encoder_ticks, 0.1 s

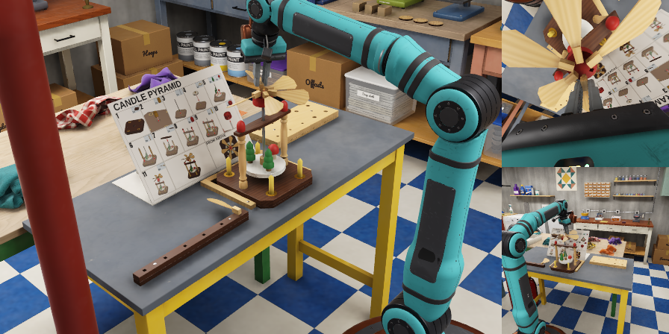R joints 0 -8 89 -5 87 30, 600 -17 308, 20 -8 -98, 50 87 3, 12. Base. Camera -463 1129 904, 61 -63 -48, -73 -68 -3
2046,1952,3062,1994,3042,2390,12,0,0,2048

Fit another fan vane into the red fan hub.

2045,1954,3062,1993,3043,2388,0,0,0,2048
